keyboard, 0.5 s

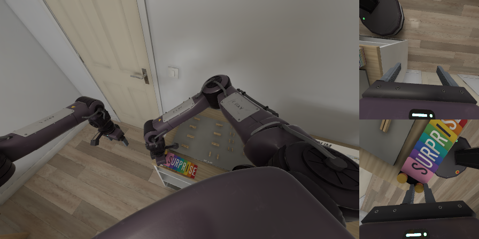R -101 687 246, 0 100 1, 29 0 -96, 24. L -349 619 328, 0 100 0, -94 0 34, 96. Base. Head -26 52. Camera 753, 0 79 62, 100 0 0

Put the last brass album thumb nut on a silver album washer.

R> a1 e53 x6
